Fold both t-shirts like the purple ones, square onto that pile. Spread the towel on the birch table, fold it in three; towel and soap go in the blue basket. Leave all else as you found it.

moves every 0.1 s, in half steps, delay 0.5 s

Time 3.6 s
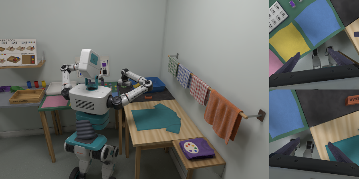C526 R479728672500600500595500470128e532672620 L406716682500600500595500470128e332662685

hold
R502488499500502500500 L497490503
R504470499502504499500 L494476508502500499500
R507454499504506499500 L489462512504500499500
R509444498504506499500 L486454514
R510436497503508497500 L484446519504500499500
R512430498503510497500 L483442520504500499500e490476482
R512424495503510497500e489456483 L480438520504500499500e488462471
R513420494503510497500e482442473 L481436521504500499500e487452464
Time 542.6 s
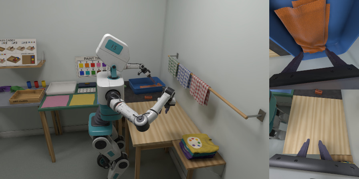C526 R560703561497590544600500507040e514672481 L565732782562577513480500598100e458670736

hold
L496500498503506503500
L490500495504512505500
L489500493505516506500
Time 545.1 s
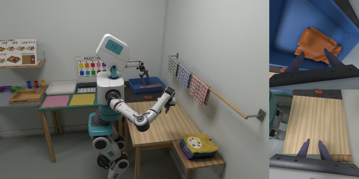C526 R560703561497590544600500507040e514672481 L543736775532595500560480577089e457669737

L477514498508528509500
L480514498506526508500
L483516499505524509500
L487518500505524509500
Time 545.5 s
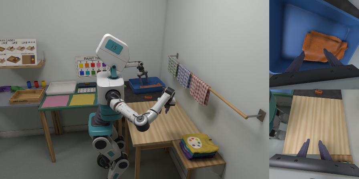C526 R560703561497590544600500507040e514671481 L537738774526597499578480560086e455668737

L492520499506524508500
L493520501506520508497
L496520501505516506500
L498526501503512503500
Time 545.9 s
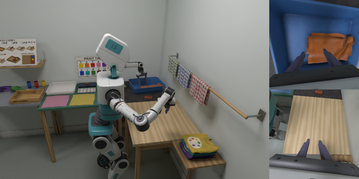C526 R560703561497590544600500507040e514671481 L533741774520598500590482541083e454668737

L500536500501506502500
L500542500
L500534500
L500518500
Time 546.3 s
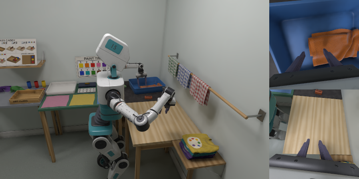C526 R560703561497590544600500507040e514671481 L530745774513599501596487524083e456669737

L500506500
hold
hold
L500498500
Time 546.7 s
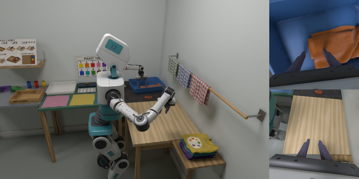C526 R560703561497590544600500507040e514671481 L530752774512599502598488518080e458671736

L500496500500500500503
L507498505
L514500507
L511506504
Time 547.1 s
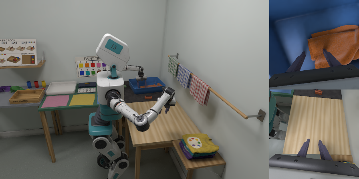C526 R560703561497590544600500507040e514671481 L530755774512599502598488518080e458672736

L504508502
L501506502
hold
hold
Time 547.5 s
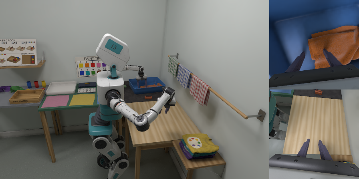C526 R560703561497590544600500507040e514671481 L531754775512599502598488518083e459672736

L501506502500500500494
hold
hold
hold
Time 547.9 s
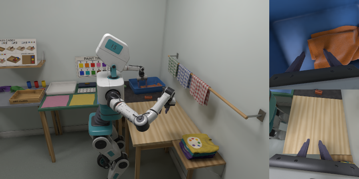C526 R560703561497590544600500507040e514671481 L532755775512599502598488518083e461673736

hold
hold
L500506500500500500494
L503506500
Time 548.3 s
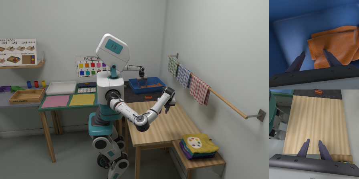C526 R560703561497590544600500507040e514671481 L532755775511599502598489518083e462673735

L504504502502502499494
L507504502500502497500
L507504502500500497494
L510506502500500497500
L507504502500500497493
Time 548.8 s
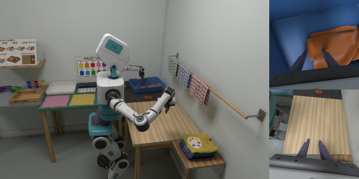C526 R560703561497590544600500507040e514671481 L532755775512599502598488518071e461673735

L507506502502500496500
L507504502502500496494
L507506502500500497500
L507504502500500497494
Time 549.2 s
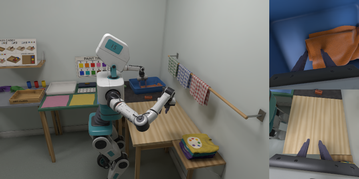C526 R560703561497590544600500507040e514671481 L533755775514599502597486518059e462673735

L510506502500500494500
L507504502500500494494
L504506502502500496500
L506506500502500493493
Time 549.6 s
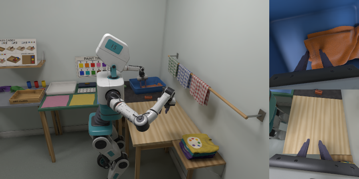C526 R560703561497590544600500507040e514671481 L535755776516599503597483518046e461673736

L507506502502500493500
L507504502501500492494
L508506501502500490500
L506504500502500493494
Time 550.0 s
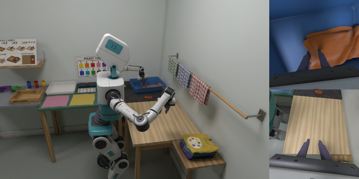C526 R560703561497590544600500507040e514671481 L537755776520598503596480518035e460673736

L507506502
L507506502499500498493
L508506501
L506506500500500500494e511494501
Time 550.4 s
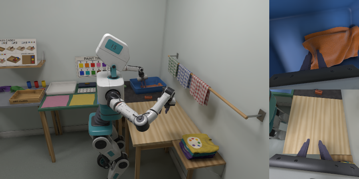C526 R560703561497590544600500507040e514671481 L538755776525597505595474518022e458673736

L506504500501500502494
L504506502
hold
hold
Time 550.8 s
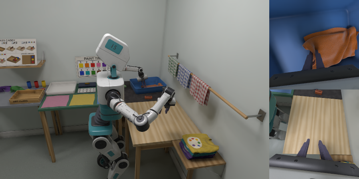C526 R560703561497590544600500507040e514671481 L540755777529595505594470517012e456673736

hold
hold
hold
R500502497501500502500 L500492500
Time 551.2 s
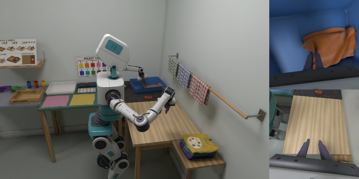C526 R560703561497590544600500507040e514672481 L541754777529595506594470517009e458672736

R500502494503500500500 L501476502
R499502493504500499500 L501466502
R498502491506500500500 L503460500499500498500
R498502488506500500500 L503456500
R498502488506500500500 L503452500
R497504487506500500500 L503450500502500499500
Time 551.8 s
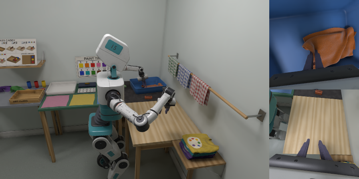C526 R560704560497590544600500507040e514672481 L541753777529595506594470517008e458672736

R497504487506500500500 L504448502
R497504487507500502500 L506448500500500497500
R497504487507500502500 L506446500
R497504484507500499500 L507442502502500496500
